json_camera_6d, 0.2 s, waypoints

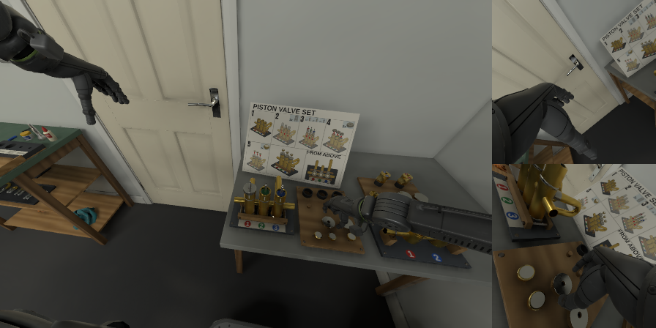R 283 178 572, 0 73 68, -38 -63 68, 31, tips 13 9 104, 13 68 105, 5 36 62, -8 34 55, -18 33 50. L -303 -121 382, 0 73 68, -15 67 -72, 81, tips 13 10 103, 18 -89 104, 3 -90 105, -11 -90 102, -24 -88 86. Base. Camera 558, 0 -73 -68
{"right": {"position": [0.283, 0.178, 0.572], "rotation": [-0.926, 0.260, -0.275, -0.378, -0.630, 0.678], "gripper": 0.031, "thumb": [0.013, 0.009, 0.104], "index": [0.013, 0.068, 0.105], "middle": [0.005, 0.036, 0.062], "ring": [-0.008, 0.034, 0.055], "little": [-0.018, 0.033, 0.050]}, "left": {"position": [-0.303, -0.121, 0.382], "rotation": [0.988, 0.104, -0.113, -0.154, 0.673, -0.723], "gripper": 0.081, "thumb": [0.013, 0.010, 0.103], "index": [0.018, -0.089, 0.104], "middle": [0.003, -0.090, 0.105], "ring": [-0.011, -0.090, 0.102], "little": [-0.024, -0.088, 0.086]}, "base": [0.000, 0.000, 0.000]}

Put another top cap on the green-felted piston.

{"right": {"position": [0.283, 0.195, 0.586], "rotation": [-0.926, 0.260, -0.275, -0.378, -0.631, 0.677], "gripper": 0.032, "thumb": [0.013, 0.009, 0.104], "index": [0.013, 0.069, 0.105], "middle": [0.005, 0.037, 0.062], "ring": [-0.008, 0.034, 0.055], "little": [-0.017, 0.033, 0.050]}, "left": {"position": [-0.303, -0.121, 0.382], "rotation": [0.988, 0.105, -0.113, -0.154, 0.674, -0.723], "gripper": 0.081, "thumb": [0.013, 0.010, 0.103], "index": [0.018, -0.089, 0.104], "middle": [0.003, -0.090, 0.105], "ring": [-0.011, -0.090, 0.102], "little": [-0.024, -0.088, 0.086]}, "base": [0.000, 0.000, 0.000]}
